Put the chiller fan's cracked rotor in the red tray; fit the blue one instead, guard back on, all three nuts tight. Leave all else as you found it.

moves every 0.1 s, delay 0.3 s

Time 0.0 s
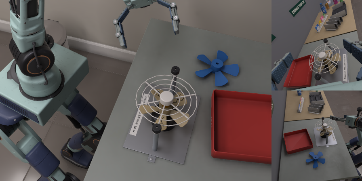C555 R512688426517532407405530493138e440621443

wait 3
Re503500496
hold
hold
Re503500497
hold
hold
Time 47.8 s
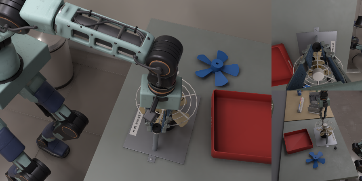C555 R517718377499600500400499498024e435644408

R500499500500466500500
R500499501500489500500
hold
R500500500
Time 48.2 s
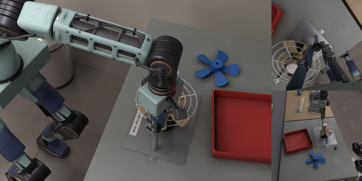C555 R517718377499600500429500430024e434646404

hold
R500500500500500500500
hold
hold
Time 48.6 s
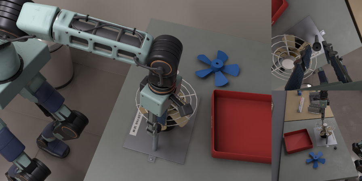C555 R517718377499600500444500417035e434646404

R500500500500524500500
R500500500500548500500
R500500500500556500500
R500500500499558500500
R500499500499558500500
R500499500499557500500
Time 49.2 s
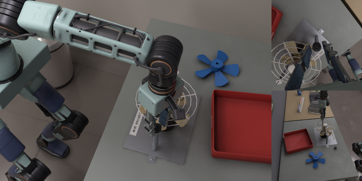C555 R517718377499600501419499442035e435645406

R500500499500558499500
R500500500500558499500
R500500500500557500500
R500500500500558500500
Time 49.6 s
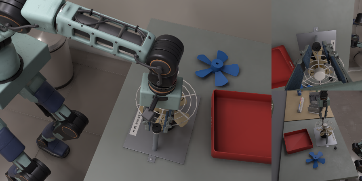C555 R517717377499600500403499525035e436644410

R500500500499558500500
R500500501499557500500
R500501500500557500500
R500500499500557500500
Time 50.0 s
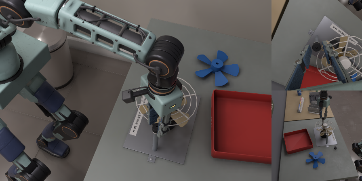C555 R517718377499600501458499591035e438643414

R500500500500557500500
R500500501500556500500
R500500500499558500500
R500500500499557500500
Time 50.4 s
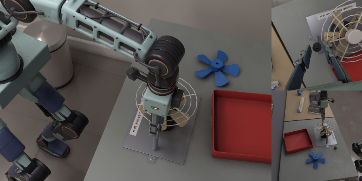C555 R517717377499600500543500590035e440642418

R500501500499557500500
R500501500500557499500
R500500500500557499500
R500499499499558500500
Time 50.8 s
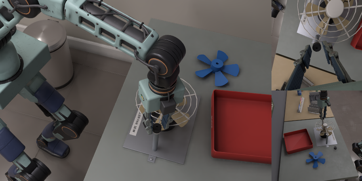C555 R518717377499600500597501526035e442643421

R501500500499557500500
R500501501500558500500
R499500500500557500500
R500500499499557500500
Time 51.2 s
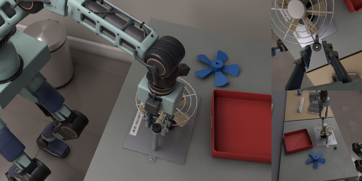C555 R518717377499600500582501443035e444643425

R501501500499557500500
R500501501500553500480
R500501500500533500500
hold
